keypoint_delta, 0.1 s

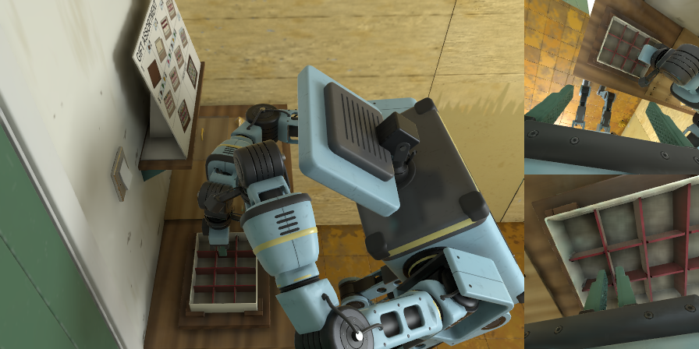R -121 1076 762, 1 100 0, 0 0 -100, 14. L -24 779 610, -5 99 16, -18 -16 97, 110. Camera 1150, -1 72 69, 100 1 0

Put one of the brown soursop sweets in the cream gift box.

R504468524504499503494500504 L500500500500500500500500500
